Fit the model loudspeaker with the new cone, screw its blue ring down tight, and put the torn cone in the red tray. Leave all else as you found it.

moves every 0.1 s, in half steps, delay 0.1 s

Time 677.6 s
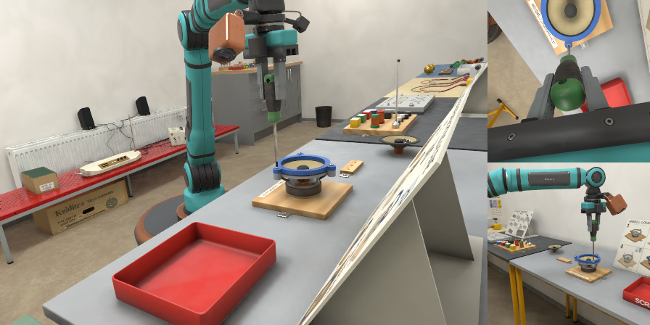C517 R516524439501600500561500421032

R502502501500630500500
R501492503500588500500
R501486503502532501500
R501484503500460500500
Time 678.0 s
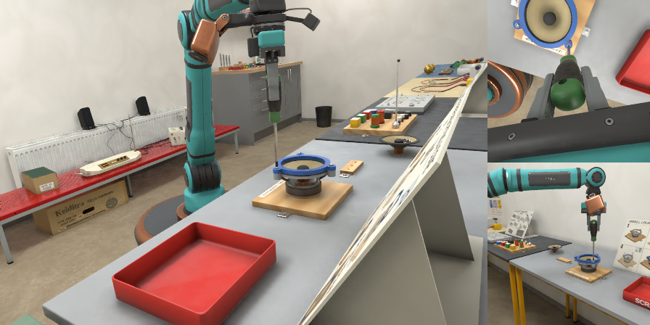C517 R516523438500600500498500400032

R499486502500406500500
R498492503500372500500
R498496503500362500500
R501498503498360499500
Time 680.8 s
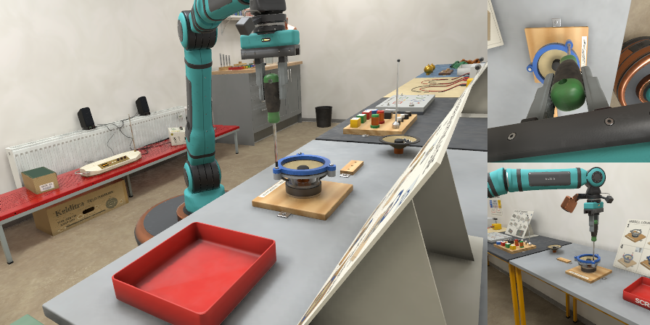C517 R516524438500600500416500555032

R499504502500642500500
R499504502500642500500
R499504502500642500500
R499504504500642500500
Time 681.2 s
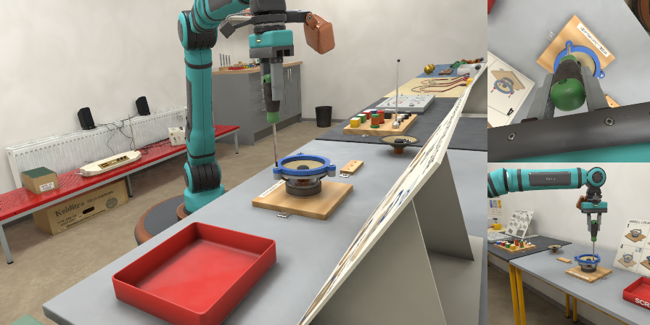C517 R516524438500600500482500598032

R499504504500644500500
R499504504500644500500
R501504503500644500500
R501504503500642500500
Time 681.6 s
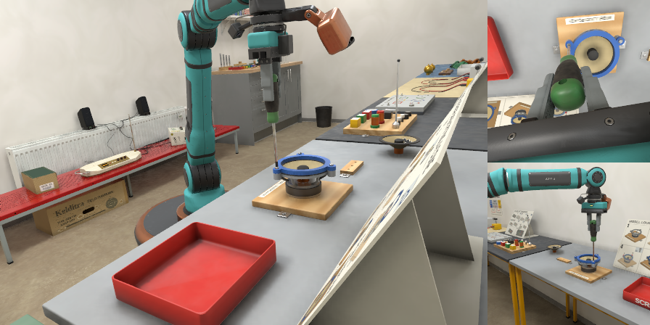C517 R516524438500600500560500580032

R501504503500642500500
R501504503499642502500
R501504503499642502500
R502504504499642502500
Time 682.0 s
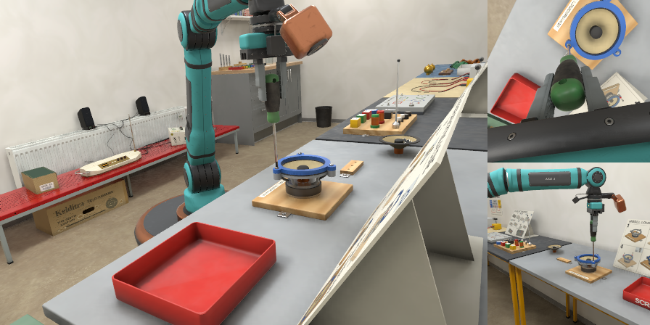C517 R516524438500600500599500512032

R501504503499642502500
R501504503499642502500
R502504501500644500500
R502504501500644500500
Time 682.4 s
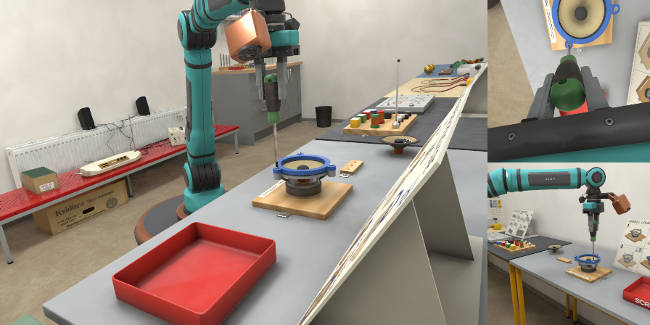C517 R516524439500600500577500436032

R502504501500644500500
R502504501500644500500
R502504501500616500500
R502504501502572501500
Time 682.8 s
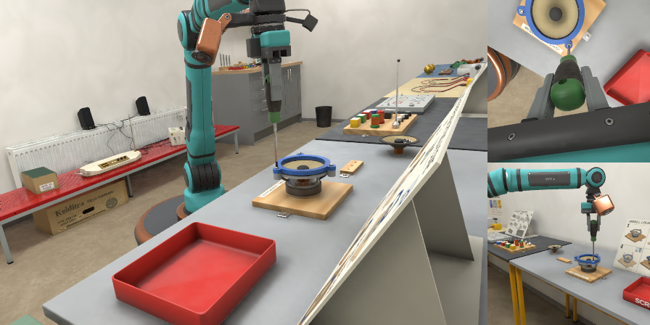C517 R516524439500600500508500400032

hold
hold
hold
hold
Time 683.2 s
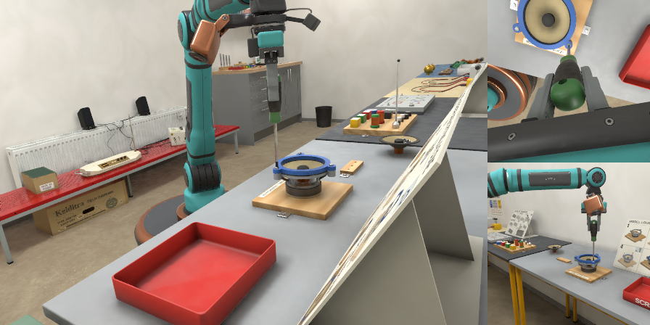C517 R516524438500600500495500400032

R499494502
R499486502500494500500
R499484502500454500500
R499486504498410499500
R499492504498376499500
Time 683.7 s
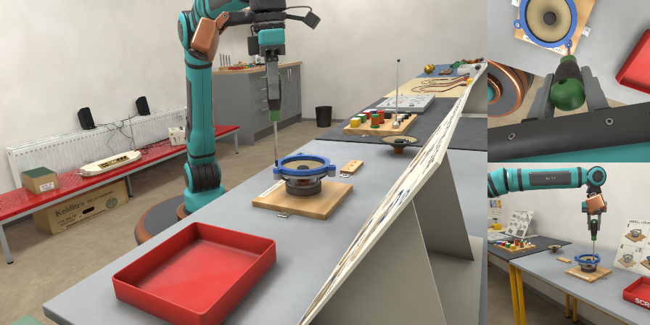C517 R516522438500600501517501401032

R499496504498364499500
R499496504498362499500
R499496504500360500500
R499496502500360500500
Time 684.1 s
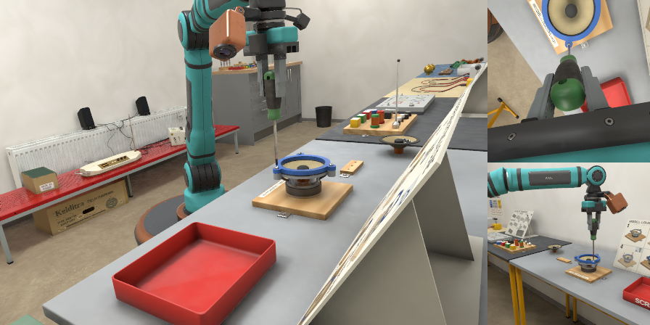C517 R516522439500600500582500443032

R499496502498360499500
R499498502498360499500
R499496502498360499500
R501496503500360500500
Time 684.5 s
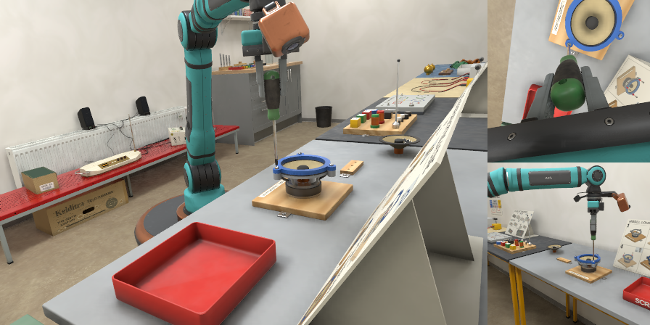C517 R516522438500600500598500521032

R501496503500360500500
R501498503501360498500
R499498502501360498500
R499496502501360498500
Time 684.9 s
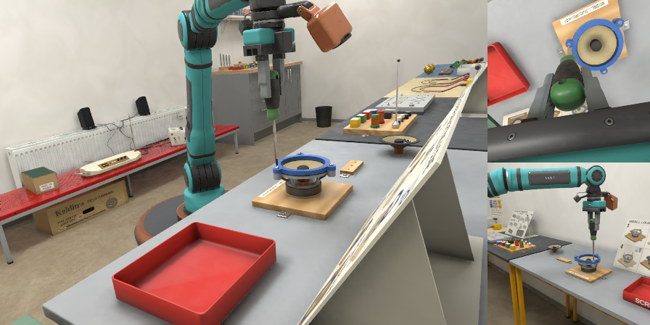C517 R516522438500600500552500585032

R499496502500360500500
R501496503500360500500
R501496503500360500500
R502498501502360501500
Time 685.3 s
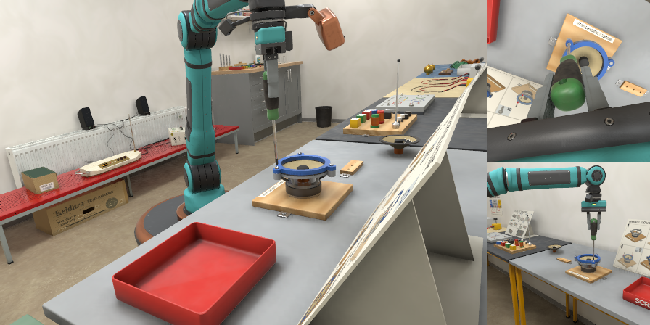C517 R516522438500600500474501596032

R500498500502360501500
R502498501500360500500
R501496503500360500500
R501496503499360502500
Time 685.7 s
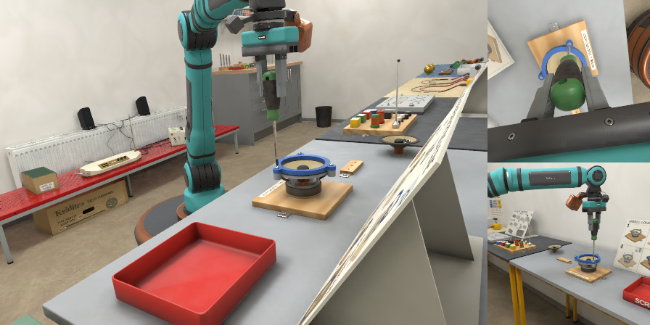C517 R516522438501600500412501547032

R501496503499372502500
R501498503499412502500
hold
hold
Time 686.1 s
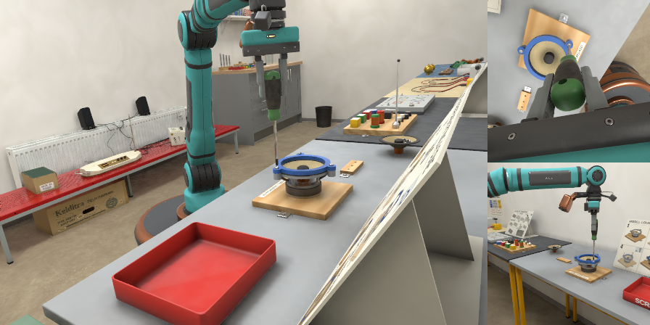C517 R516522438500600500400500491032

hold
hold
R501506503
R501514503500508500500
R501514503500546500500
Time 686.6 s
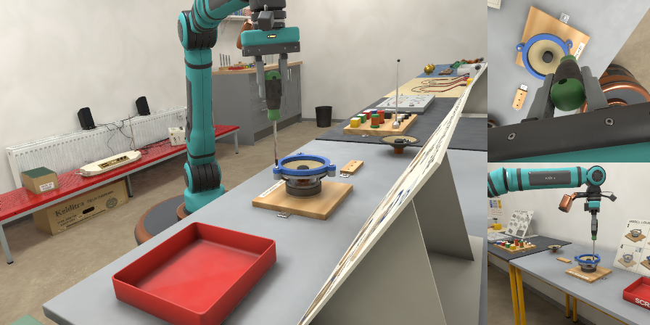C517 R516523438500600500400500490032

R502506501500588500500
R500504500500622500500
R500504500500636500500
R499504502501640498500
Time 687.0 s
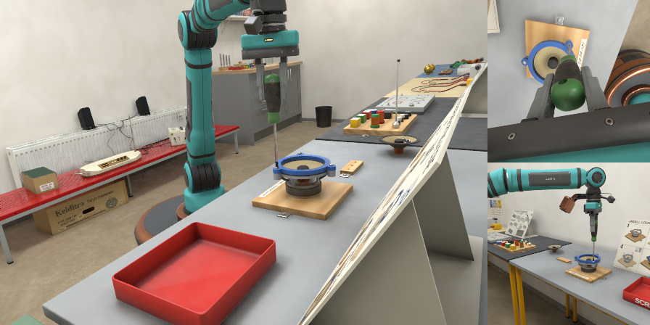C517 R516524438500600500404500529032

R499504502500640500500
R499504502500636500500
R499504502500624500500
R498504503498612499500
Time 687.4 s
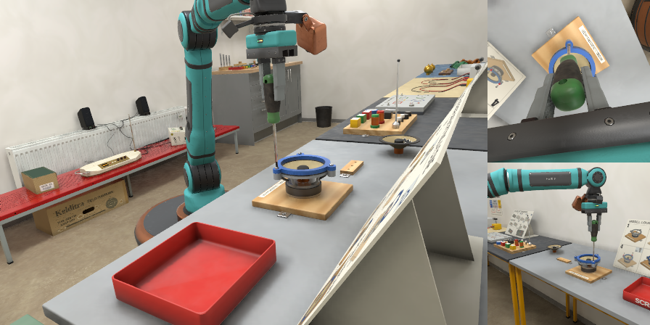C517 R516524438500600500454499589032

R498504503498604499500
R498504503500602500500
R499504502500602500500
R501504503500602500500
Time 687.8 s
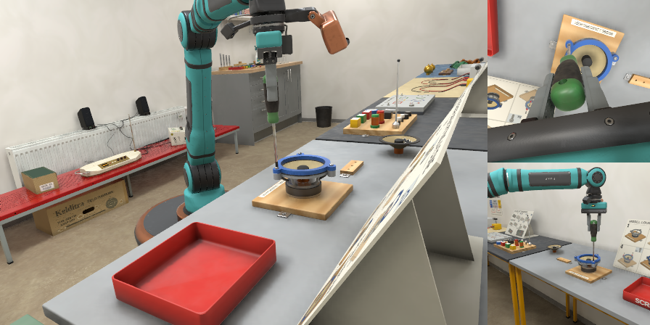C517 R516524438500600500522500597032

R501504503500602500500
R499504504499602502500
R501504503500602500500
R501504503500602500500
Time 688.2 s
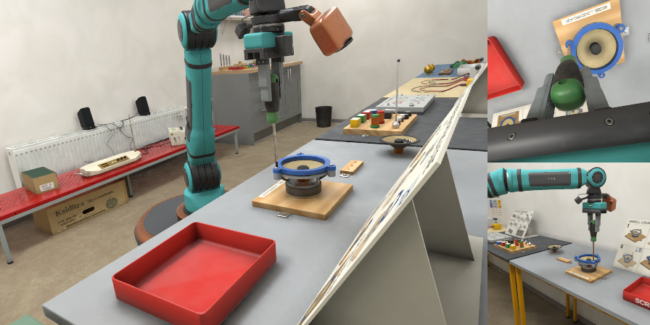C517 R516524438500600500572500569032

R501504503500602500500
R501504503500602500500
R501504503500602500500
R501504503500602500500
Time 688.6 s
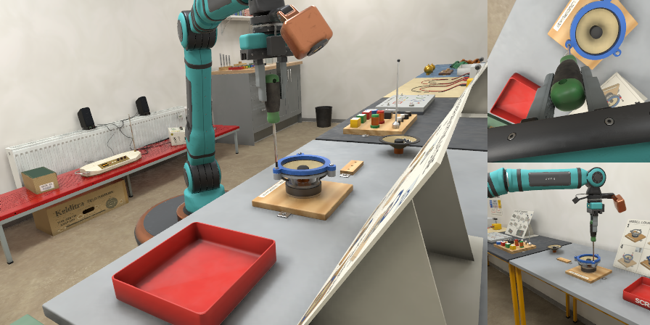C517 R516524438500600500598500518032

R501504503500602500500
R501504503500594500500
R501504503500574500500
R501504503502554501500
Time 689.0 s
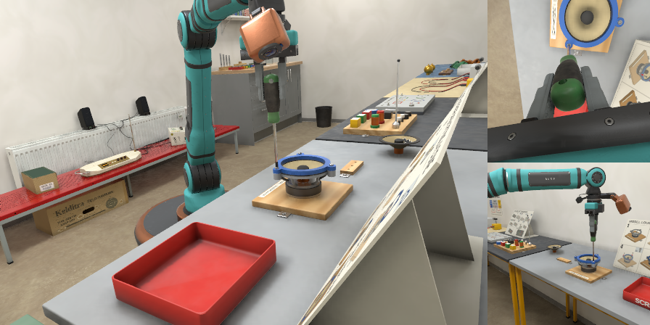C517 R516524439501600500593499464032

R501504503502542501500
R501504503502538501500
R501504503500538500500
R501504503500536500500
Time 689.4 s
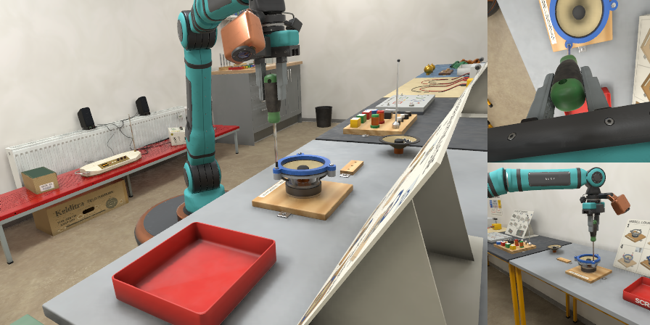C517 R516524439500600500582500443032

R501504503502536501500
R502504501502536501500
R502504501502538501500
R501496503500496500500
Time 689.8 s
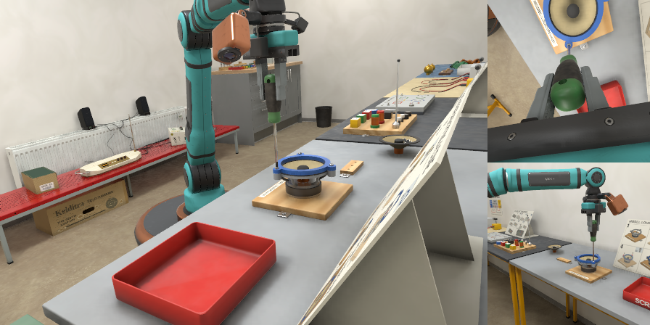C517 R516524439500600500570500428032

hold
hold
hold
hold
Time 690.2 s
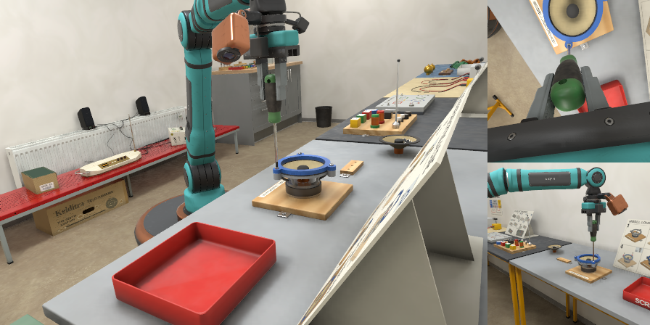C517 R516524439500600500573500431032

R499492502500500500505
R499486502
R501472503500496500500
R503456507497492501500
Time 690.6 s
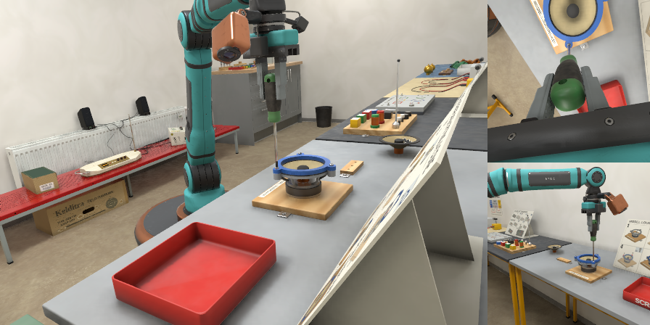C517 R516523438500600500573500431032

R508442513496480502500
R516436520492466504500
R526438529488448507500
R536448540486432507500
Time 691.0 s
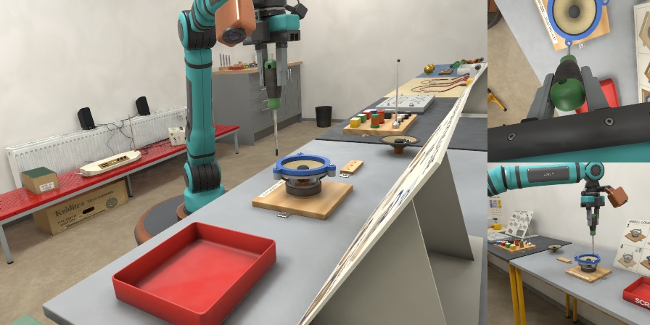C517 R518514440499600497581500442032

R544460553483420508500
R549474564480412506500
R552494570479410503500
R554510574478408500500
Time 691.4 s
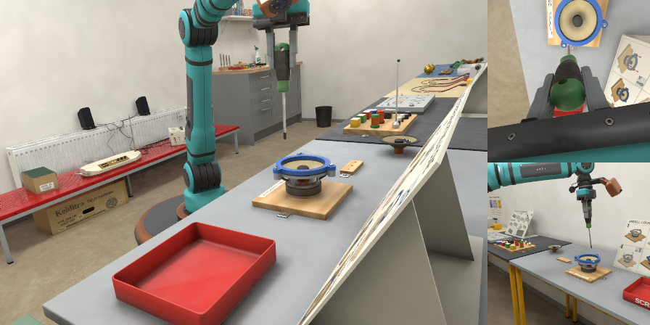C517 R525509448498599486599500484032

R557526573479408496500
R555536572478406493500
R553542569481406490500
R549544561482408488500
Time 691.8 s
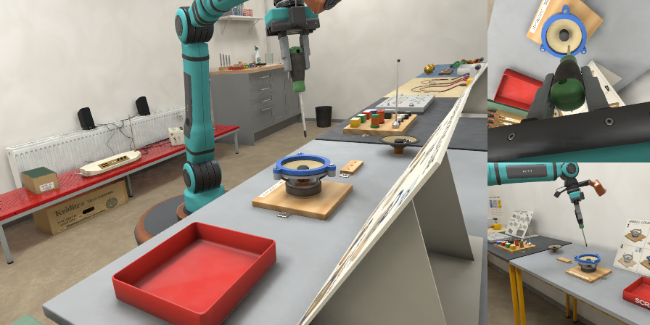C517 R534513460509597476593500537032

R547544552484408485500
R543546543485408483500
R543546533487406480500
R544548524490406479500
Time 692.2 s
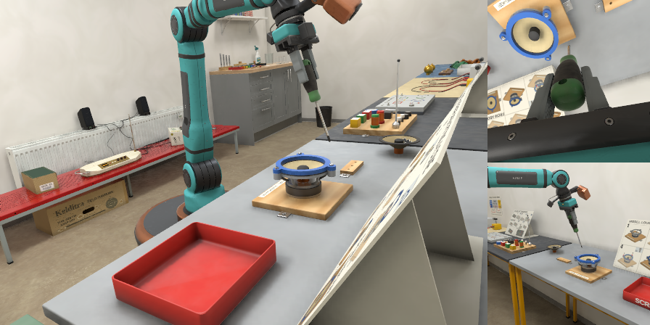C517 R542521468529593477560500580032

R551548514493406478500
R555550503495408478500
R564550494498408477500
R572552490503406478500
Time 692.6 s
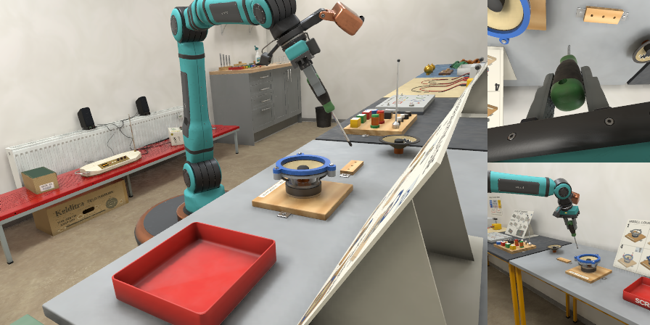C517 R551529471548588494510501599032

R582552485505406477500
R590552480509406479500
R598556476512408479500
R601560473514412483500
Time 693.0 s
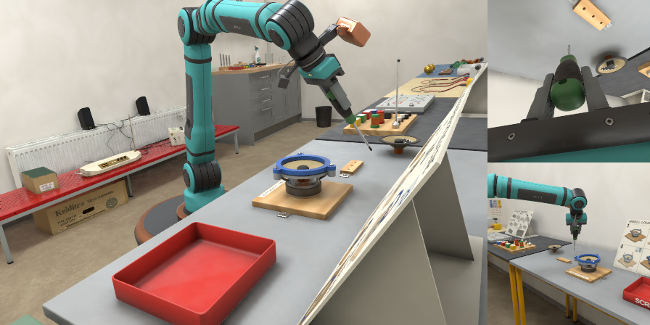C517 R564538468553581524458501591032

R600564475514418486500
R593566480515428488500
R579568482513440492500
R561568483509454494500
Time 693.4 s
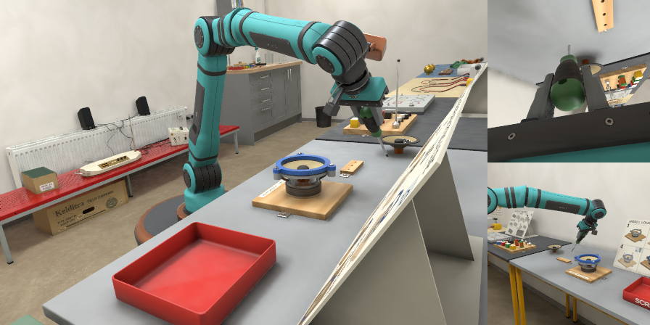C517 R581549464542575552422500562032

R536568478503468499500
R514568471496480502500
R495570463489490505500
R486574460486496507500
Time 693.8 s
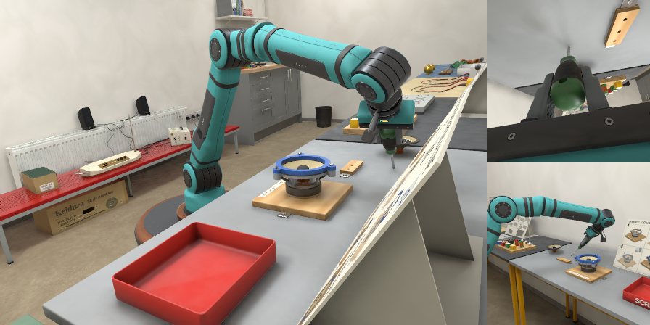C517 R587561460531573560411500546032

R482580462483498508500
R482582466482500510500
R484578473482500510500
R487568480482500510500
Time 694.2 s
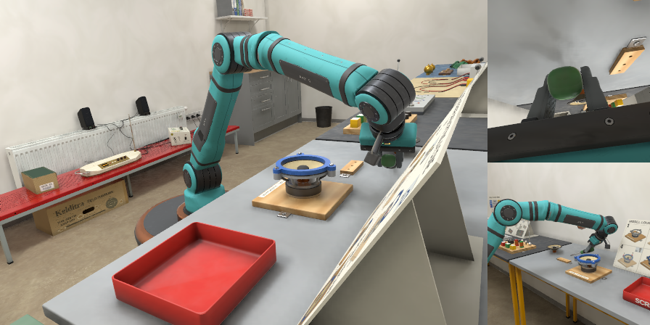C517 R584574453528579554411500545032

R492550487484500506500
R496530492489500505500
R498512496493500503500
R498504499496500502510
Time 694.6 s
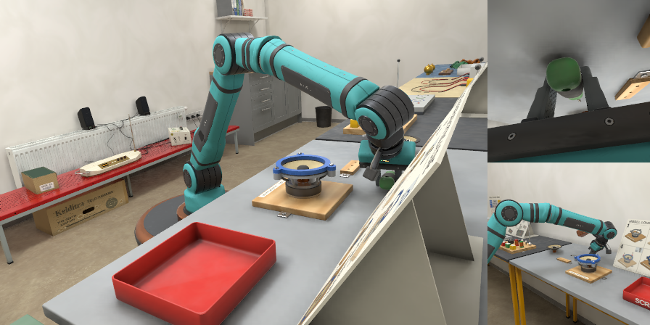C517 R583582451525584548411500545032

hold
hold
R499496502
hold
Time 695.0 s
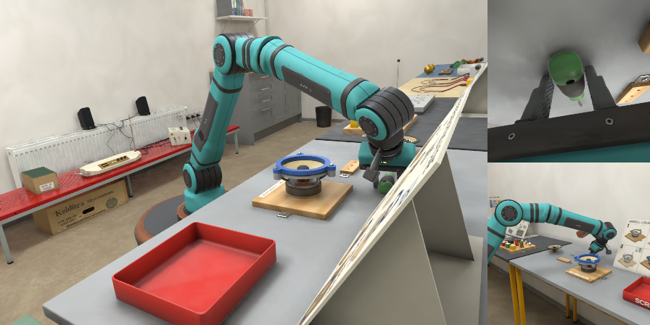C517 R583583451524585547411500545042

hold
R498490499
R497480498500502500500
R497464501500508500500
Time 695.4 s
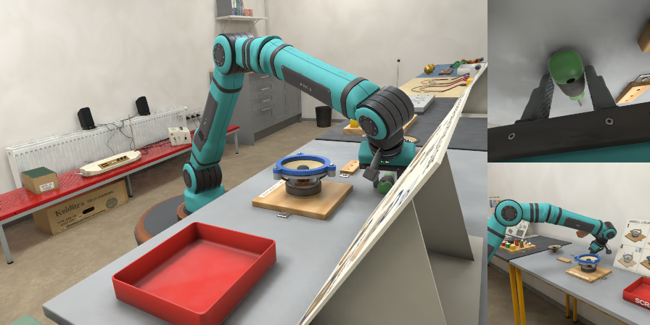C517 R583582450524585547411500545042

R498452506500514500500
R504446519500522500500
R511446534500528500497
R520452554500538500500
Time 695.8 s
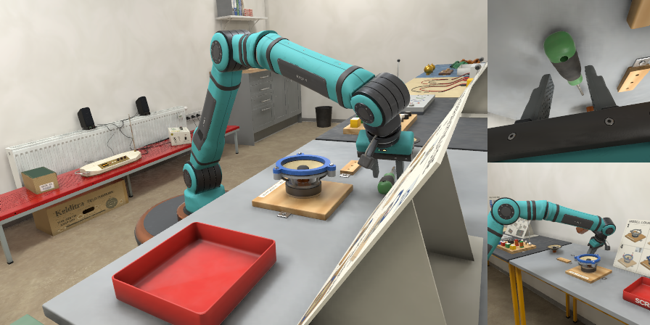C517 R583574452529585544416500555039

R528458574501546498500
R535464592499554497500
R541468609499560497500
R546474616498564499500
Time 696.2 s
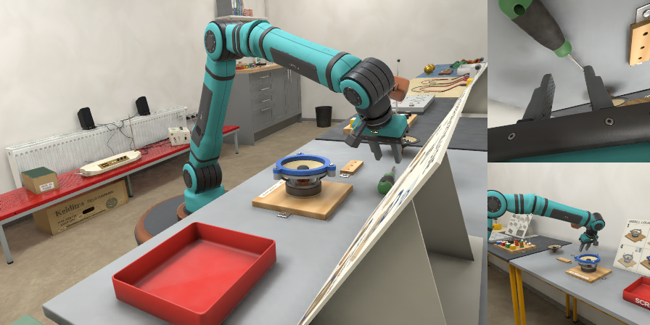C517 R589568466541585534435500576039

R548476623500566500500
R547478625499568497500
R547476625499568497500
R544476625499568497500
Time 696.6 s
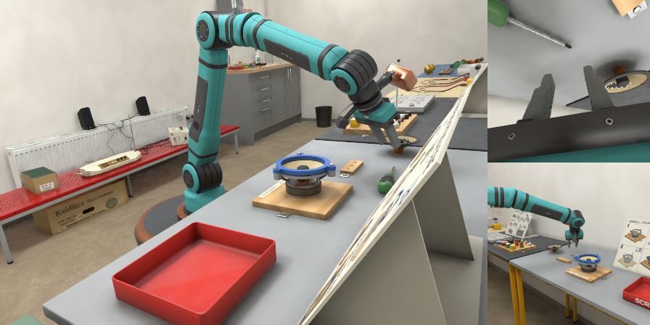C517 R597565486551585516469500595039

R546476623499568497500
R544480622499566497500
R542484618498566499500
R538494606498564499500
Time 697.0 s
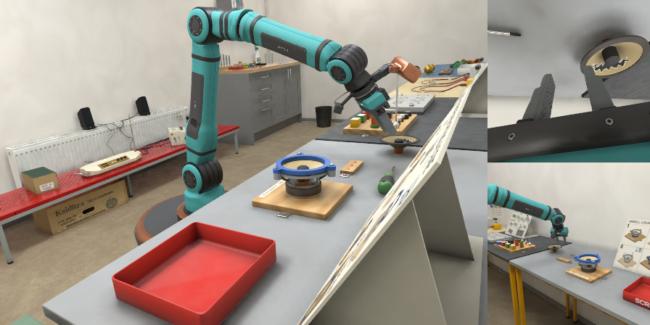C517 R605562506553585496507500600039

R538504592499560497500
R536518572499550497500
R534528554499540497500
R529526536499530497500
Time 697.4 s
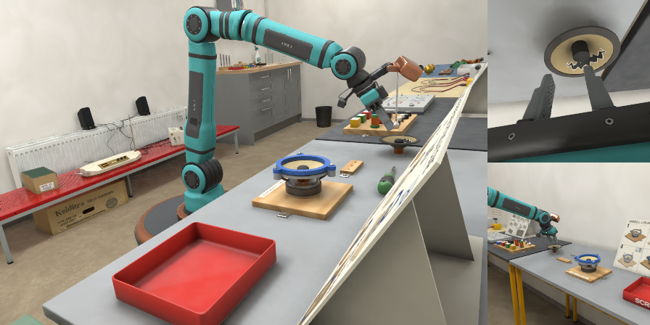C517 R611565519550584479538500593039

R521520523501520498500
R508510513
R503502507500504500500
hold
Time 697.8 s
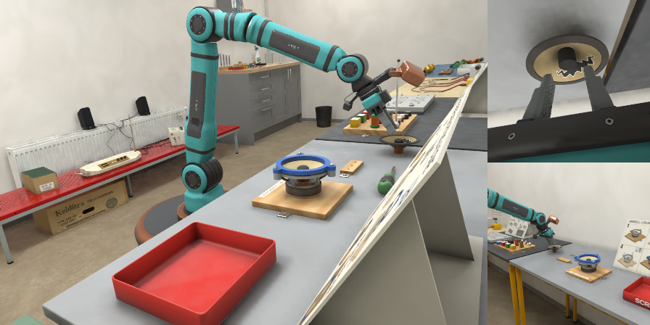C517 R614568522548584475546500589039

R497496501
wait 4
R496498499
hold
hold
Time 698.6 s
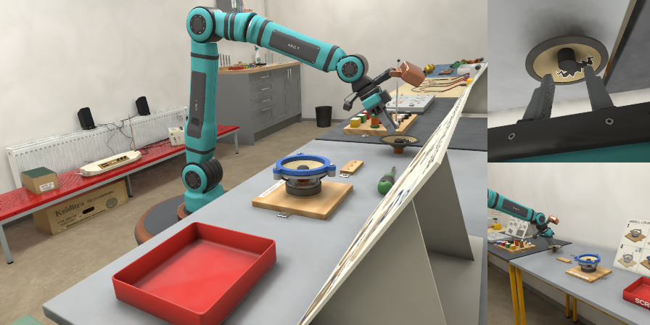C517 R614568522548584475546500589039

hold
R501500498
R505506496
R511516491
R517524489500502500500
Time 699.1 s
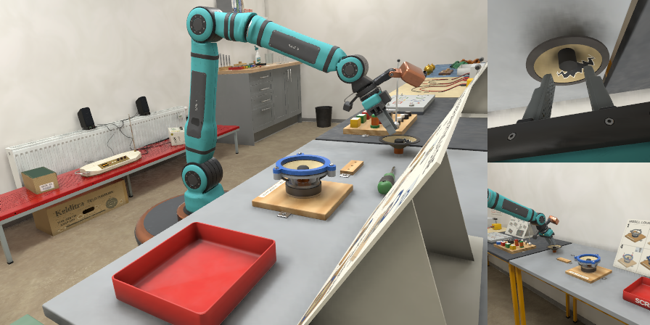C517 R615569522548584475546500589039

R518528488
R518528490
R512520493
R507512497
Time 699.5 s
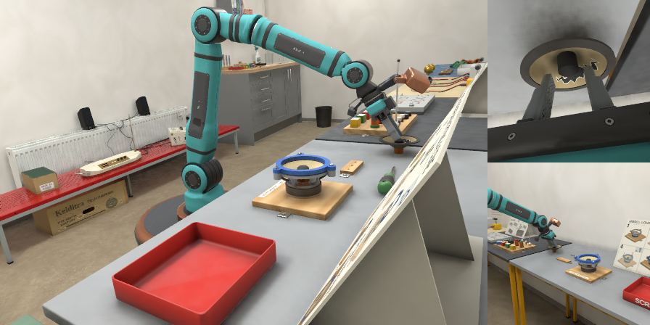C517 R618574520548584475547500588039

R501504498
hold
hold
R497498501500500500483
